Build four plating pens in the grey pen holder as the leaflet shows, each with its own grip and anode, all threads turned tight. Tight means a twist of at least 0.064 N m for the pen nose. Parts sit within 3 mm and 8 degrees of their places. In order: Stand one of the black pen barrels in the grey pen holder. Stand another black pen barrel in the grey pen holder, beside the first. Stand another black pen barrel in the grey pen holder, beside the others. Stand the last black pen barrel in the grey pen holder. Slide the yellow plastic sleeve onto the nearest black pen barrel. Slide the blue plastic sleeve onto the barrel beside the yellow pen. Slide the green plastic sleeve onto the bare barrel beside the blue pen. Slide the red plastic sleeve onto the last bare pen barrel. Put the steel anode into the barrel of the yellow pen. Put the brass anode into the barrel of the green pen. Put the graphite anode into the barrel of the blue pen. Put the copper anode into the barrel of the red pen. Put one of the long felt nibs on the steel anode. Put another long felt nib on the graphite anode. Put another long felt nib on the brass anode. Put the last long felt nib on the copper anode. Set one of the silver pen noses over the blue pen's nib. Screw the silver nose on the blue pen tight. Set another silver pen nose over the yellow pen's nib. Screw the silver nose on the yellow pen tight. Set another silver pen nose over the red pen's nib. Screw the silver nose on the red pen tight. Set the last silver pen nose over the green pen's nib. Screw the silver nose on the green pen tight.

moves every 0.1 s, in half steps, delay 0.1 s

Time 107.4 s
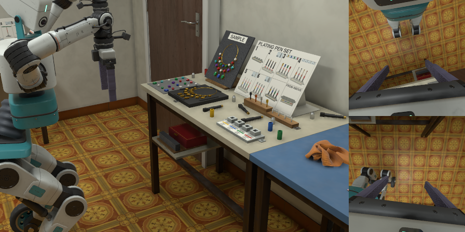C523 R435620593500600500534500406128e384571546 L419602688500600500466500594128e365548741

L500500498 B505500418
B505499417
B505499417
B505500417
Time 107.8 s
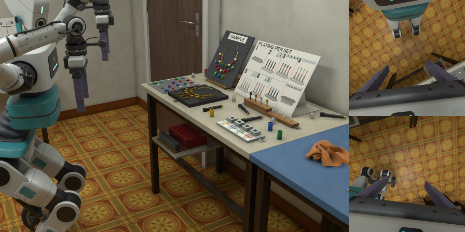C523 R416620569500600500509500400128e355571537 L424602665500600500491500600128e385548730

B505500417
B504500419
B504499421
B504499423
